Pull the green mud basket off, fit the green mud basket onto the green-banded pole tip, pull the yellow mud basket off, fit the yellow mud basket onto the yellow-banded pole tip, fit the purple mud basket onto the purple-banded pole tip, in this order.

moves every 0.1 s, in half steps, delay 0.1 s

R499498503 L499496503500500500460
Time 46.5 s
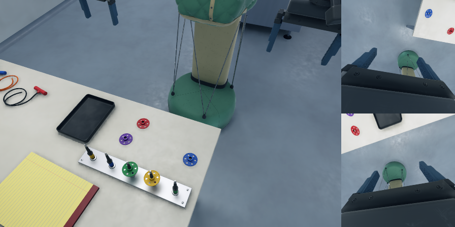C551 R436606437500600500410500545110e358581531 L571588357500600500410500545110e687553405

L483504497500500500460
L457514490500500500460
L432526481500498500460
L413534475500498500470
L404536473e411480444
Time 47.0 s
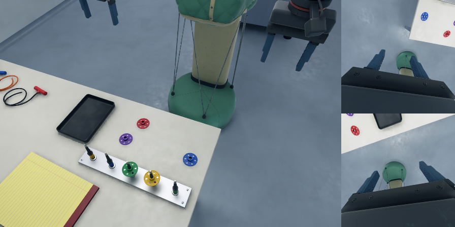C551 R436606437500600500410500545110e358581531 L561593353500600501410500544057e680552400

L406536475498498501500
L406536475
L407536473
L404536473
L404536473498498501500e395500455
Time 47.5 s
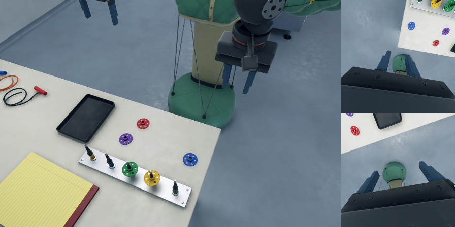C551 R436606437500600500410500545110e358581531 L535604345500600501410500543040e657549386

L403538471e393500459
L403538471498498501500
L409536472
L406538472498498501500
L409538472e388520474
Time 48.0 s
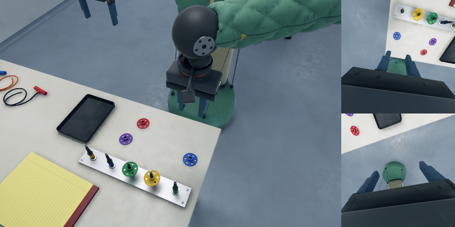C551 R436606437500600500410500545110e358581531 L508615336500600500409500542040e631550376

L408540471e386522478
L411542471498498501500e388532481
L413548475e389536486
L417554474
L419560473498498501500
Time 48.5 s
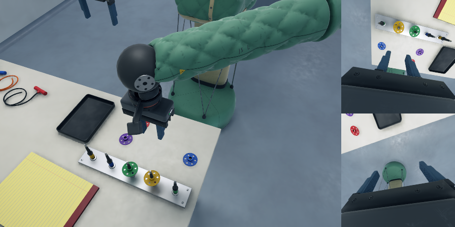C551 R436606437500600500410500545110e358581531 L482628328501600500408500540040e604555371

L428566476
L441570480e408556500
L456564484e425550503
L473550489e445542504
L489530495
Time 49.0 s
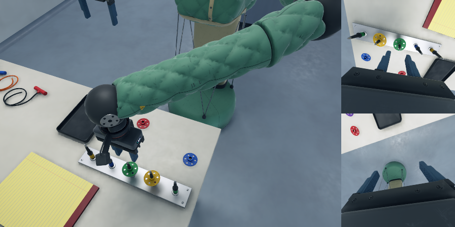C551 R436606437500600500410500545110e358581531 L465647323501600500408500539040e582566371

hold
L501496502
hold
hold
hold
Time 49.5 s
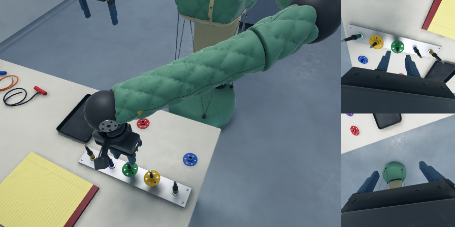C551 R436606437500600500410500545110e358581531 L464649322500600500408500540040e579568371

hold
L507494500
hold
hold
hold
L502522503
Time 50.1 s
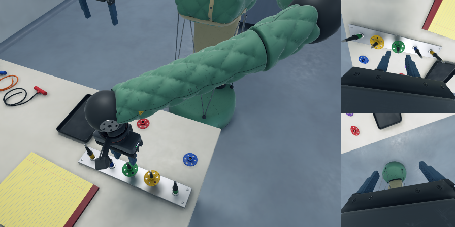C551 R436606437500600500410500545110e358581531 L464649322500600500408500539040e580568371

L502546503
L503558501
L503552501e475538502
L504540502e472530502
L502526503
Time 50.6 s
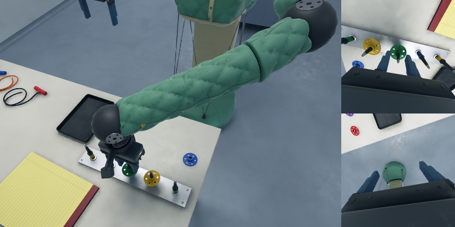C551 R436606437500600500410500545110e358581531 L464662322500600500408500539040e579574371

L504514502
hold
L503496501
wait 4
L501496502
hold
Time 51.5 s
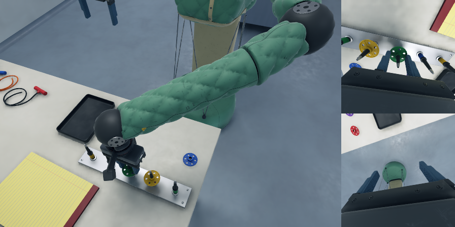C551 R436606437500600500410500545110e358581531 L464665322500600500408500539040e578576371

hold
hold
L503496501500500500460
hold
hold
hold
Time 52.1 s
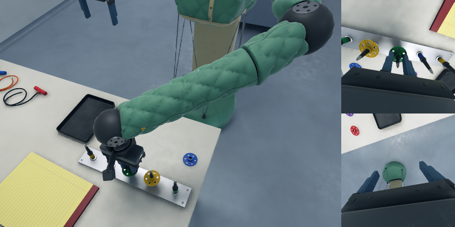C551 R436606437500600500410500545110e358581531 L464665322500600500408500539017e578576371

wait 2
L501494502
L504488502
L504480502
L504470502
L502452503
